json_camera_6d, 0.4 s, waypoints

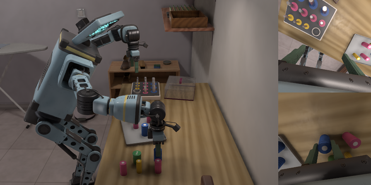R 86 267 1249, 4 90 42, 1 42 -91, 37. L -30 -158 1730, 3 91 42, 24 40 -88, 110. Base. Camera 828, -3 -91 -42
{"right": {"position": [0.086, 0.267, 1.249], "rotation": [0.999, -0.038, -0.006, 0.011, 0.425, -0.905], "gripper": 0.037}, "left": {"position": [-0.030, -0.158, 1.730], "rotation": [0.970, -0.131, 0.205, 0.241, 0.403, -0.883], "gripper": 0.110}, "base": [0.000, 0.000, 0.000]}

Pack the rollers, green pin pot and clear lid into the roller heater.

{"right": {"position": [0.086, 0.257, 1.244], "rotation": [0.999, -0.041, -0.007, 0.012, 0.432, -0.902], "gripper": 0.000}, "left": {"position": [-0.030, -0.158, 1.730], "rotation": [0.970, -0.131, 0.205, 0.241, 0.403, -0.883], "gripper": 0.110}, "base": [0.000, 0.000, 0.000]}
